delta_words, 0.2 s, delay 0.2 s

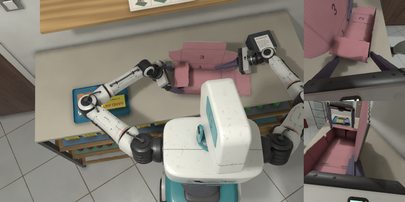R 254 1355 742, -87 49 6, 6 -3 100, 2. L 32 1337 659, 53 83 15, 30 -2 -95, 126. Base. Camera 2240, -7 92 38, 100 7 0

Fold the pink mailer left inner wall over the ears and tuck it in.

R down 3 near 2 ccw 1 close 2 L right 7 up 10 away 2 tipaway 9 cw 5 close 1 B500500500
